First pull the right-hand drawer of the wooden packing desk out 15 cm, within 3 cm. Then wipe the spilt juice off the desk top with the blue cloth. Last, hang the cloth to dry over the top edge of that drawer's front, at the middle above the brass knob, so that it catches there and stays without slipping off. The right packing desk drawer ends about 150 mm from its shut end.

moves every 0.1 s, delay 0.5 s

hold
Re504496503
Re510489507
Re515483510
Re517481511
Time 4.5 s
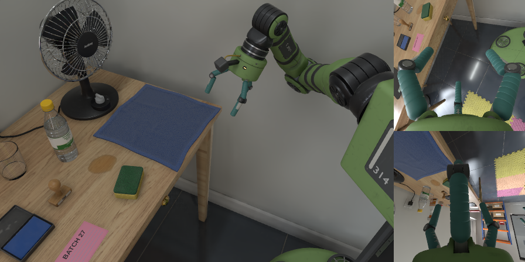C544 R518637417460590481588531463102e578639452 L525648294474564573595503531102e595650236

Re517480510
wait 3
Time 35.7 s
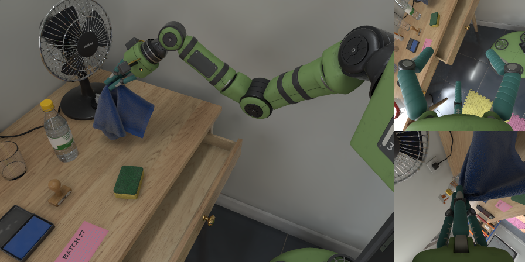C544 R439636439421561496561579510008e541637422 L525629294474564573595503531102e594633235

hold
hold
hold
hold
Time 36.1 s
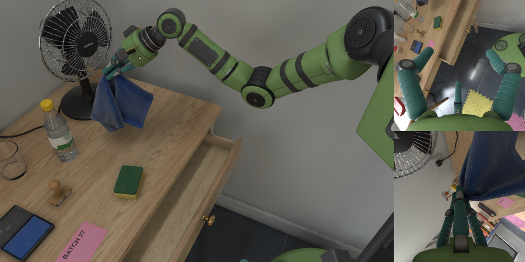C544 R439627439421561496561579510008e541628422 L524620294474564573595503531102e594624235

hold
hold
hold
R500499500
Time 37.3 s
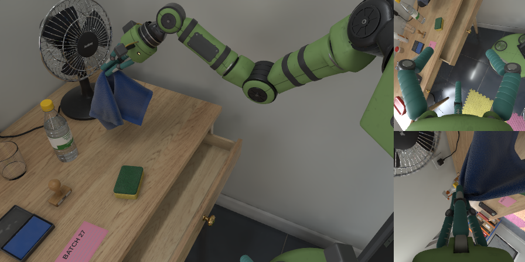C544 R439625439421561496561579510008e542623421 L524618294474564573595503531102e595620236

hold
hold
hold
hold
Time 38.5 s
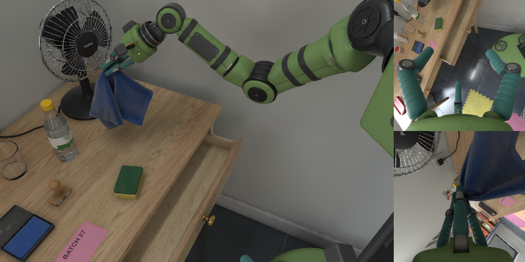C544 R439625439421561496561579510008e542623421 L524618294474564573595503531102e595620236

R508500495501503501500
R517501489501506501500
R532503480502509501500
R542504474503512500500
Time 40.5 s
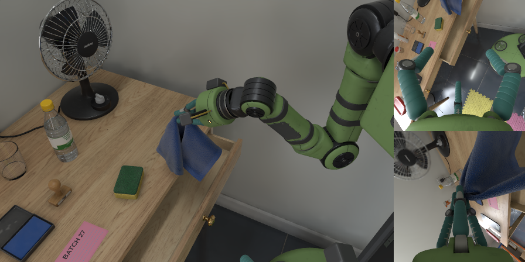C544 R491634398431559543560579487008e582645385 L524618294474564573595503531102e595620236

R504504491e499501500
R502502496500501500500
hold
hold
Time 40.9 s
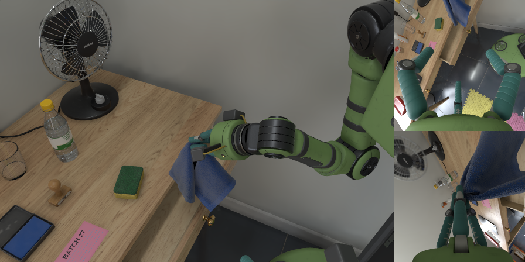C544 R499640382436558550559579484008e590644377 L525618294474564573595503531102e595620236

hold
hold
hold
hold
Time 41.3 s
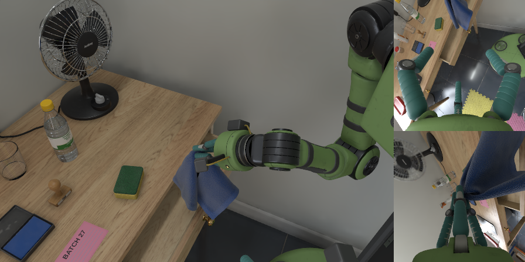C544 R501641379437558551559579483008e591644377 L524618294474564573595503531102e595620236

hold
hold
hold
hold
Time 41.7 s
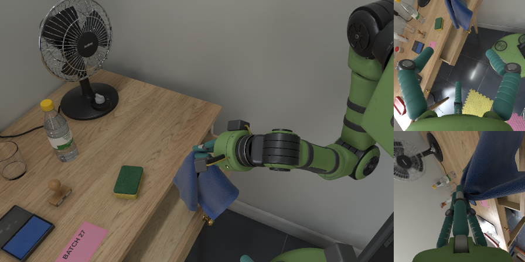C544 R501641379437558551559579483008e591644377 L524618294474564573595503531102e595620236

hold
hold
hold
hold
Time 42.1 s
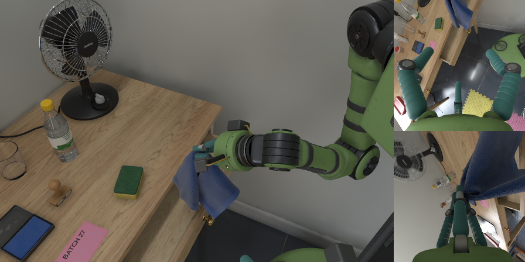C544 R501641379437558551559579483008e591644377 L524618294474564573595503531102e595620236

hold
hold
hold
hold
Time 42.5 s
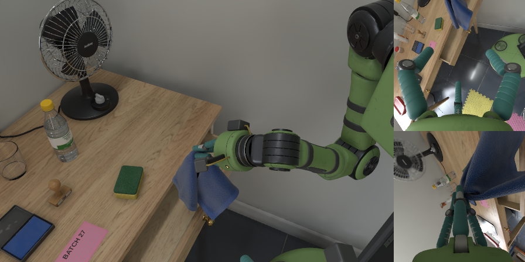C544 R501641379437558551559579483008e591644377 L524618294474564573595503531102e595620236

hold
hold
hold
hold
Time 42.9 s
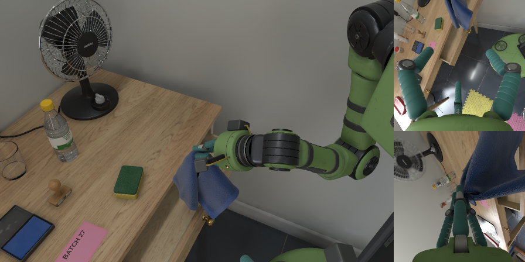C544 R501641379437558551559579483008e591644377 L524618294474564573595503531102e595620236

hold
hold
hold
hold
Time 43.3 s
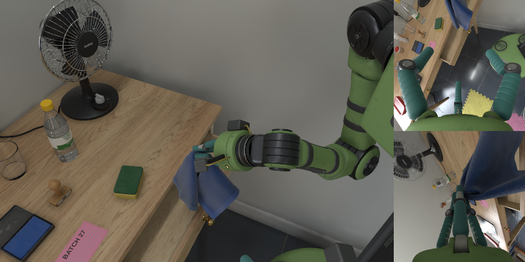C544 R501641379437558551559579483008e591644377 L524618294474564573595503531102e595620236

hold
hold
hold
hold
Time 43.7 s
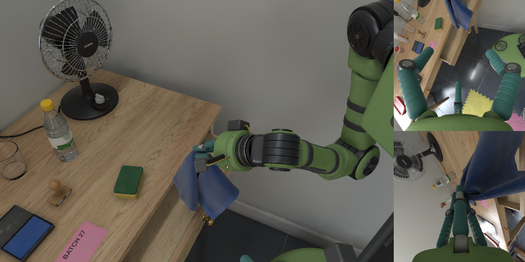C544 R501641379437558551559579483008e591644377 L524618294474564573595503531102e595620236

hold
hold
hold
hold
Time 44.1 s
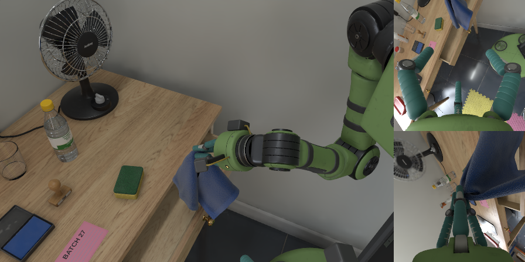C544 R501641379437558551559579483008e591644377 L524618294474564573595503531102e595620236

hold
hold
hold
hold
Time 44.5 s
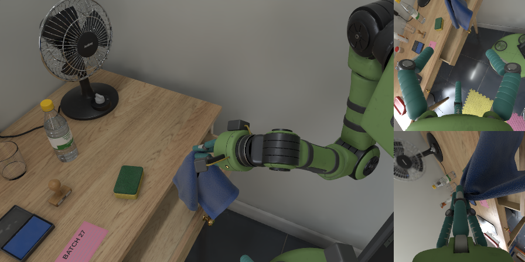C544 R501641379437558551559579483008e591644377 L524618294474564573595503531102e595620236

hold
hold
hold
hold
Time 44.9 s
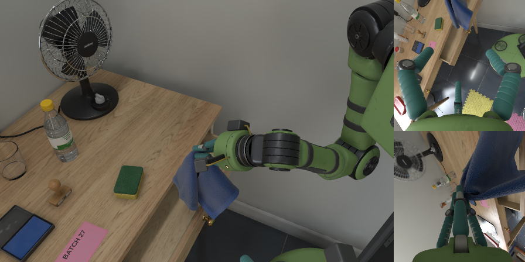C544 R501641379437558551559579483008e591644377 L524618294474564573595503531102e595620236

hold
hold
hold
hold
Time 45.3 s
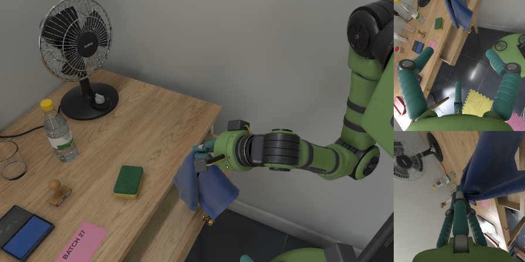C544 R501641379437558551559579483008e591644377 L524618294474564573595503531102e595620236

hold
hold
hold
hold
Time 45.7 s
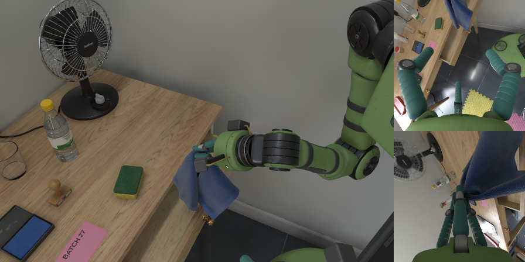C544 R501641379437558551559579483008e591644377 L524618294474564573595503531102e595620236

hold
hold
hold
hold
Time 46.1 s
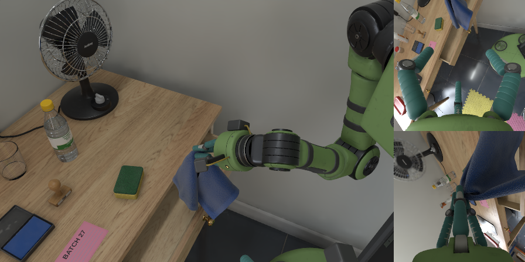C544 R501641379437558551559579483008e591644377 L524618294474564573595503531102e595620236

hold
hold
hold
hold
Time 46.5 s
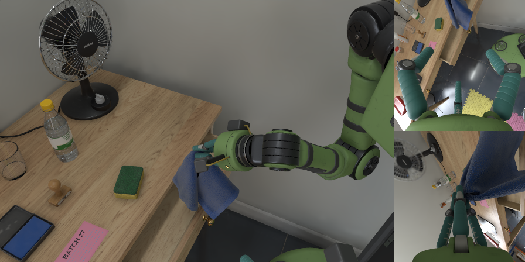C544 R501641379437558551559579483008e591644377 L524618294474564573595503531102e595620236

hold
hold
hold
hold
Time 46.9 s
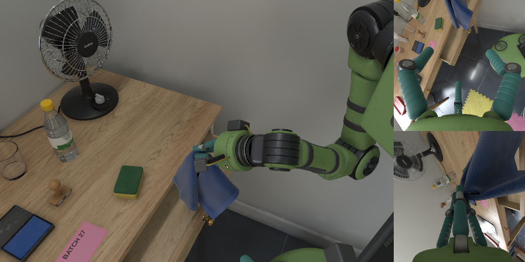C544 R501641379437558551559579483008e591644377 L524618294474564573595503531102e595620236

hold
hold
hold
hold
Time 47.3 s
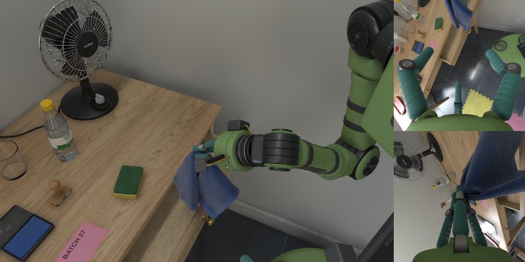C544 R501641379437558551559579483008e591644377 L524618294474564573595503531102e595620236

hold
hold
hold
hold
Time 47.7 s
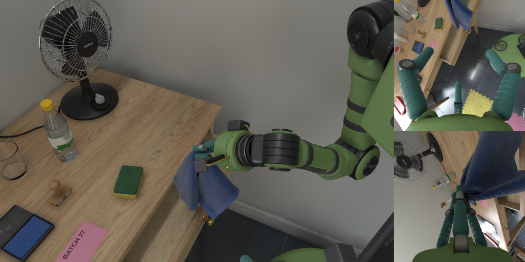C544 R501641379437558551559579483008e591644377 L524618294474564573595503531102e595620236

hold
hold
hold
hold
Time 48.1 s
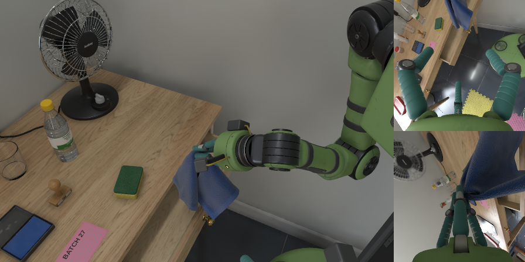C544 R501641379437558551559579483008e591644377 L524618294474564573595503531102e595620236

hold
hold
hold
hold
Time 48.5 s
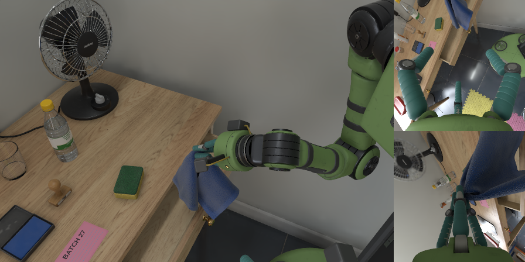C544 R501641379437558551559579483008e591644377 L524618294474564573595503531102e595620236

hold
hold
hold
hold
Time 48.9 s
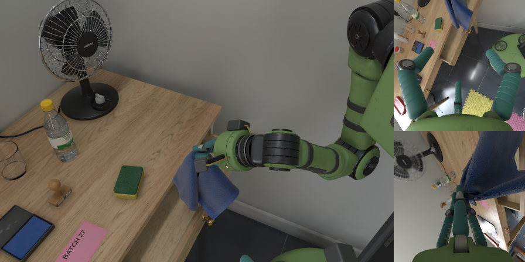C544 R501641379437558551559579483008e591644377 L524618294474564573595503531102e595620236

hold
R500508500
R500518500
R500532501
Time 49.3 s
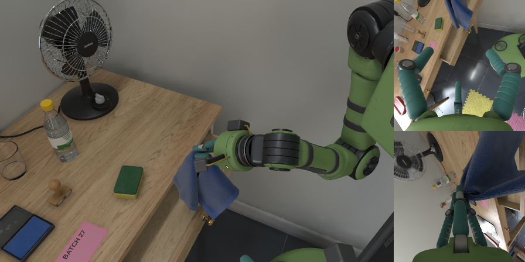C544 R501641379437558551559579483008e591644377 L524618294474564573595503531102e595620236

R500540501
R501546500e512500515
R501547500
R501548500
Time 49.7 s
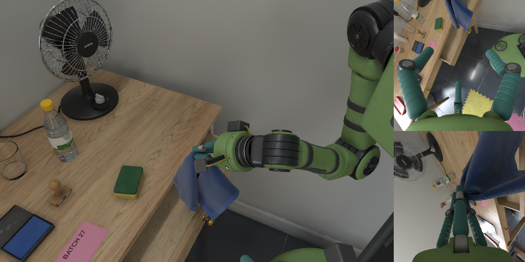C544 R501643379437558551559579483008e591644377 L524618294474564573595503531102e595620236

R500547500
R500547500
R499546500e497501507
R499544501
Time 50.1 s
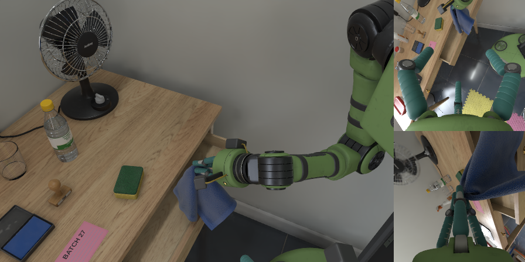C544 R501658379437558552559579483008e596643381 L525618294474564573595503531102e595620236

R498540501
R498533501
R499525500
R500514500
